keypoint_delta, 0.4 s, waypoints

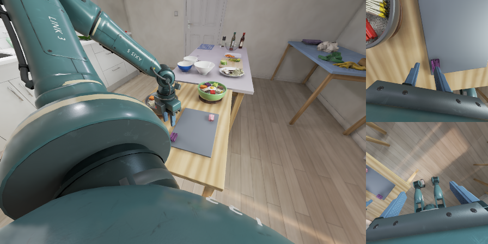R 349 113 86, 0 100 0, 60 0 -80, 110. L -62 376 409, 1 100 0, 74 0 -67, 37. Base. Head 53 43. Camera 463, 0 68 73, 100 0 0

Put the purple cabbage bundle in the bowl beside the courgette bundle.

R500500500 L516541469511499520488499481 B500500500
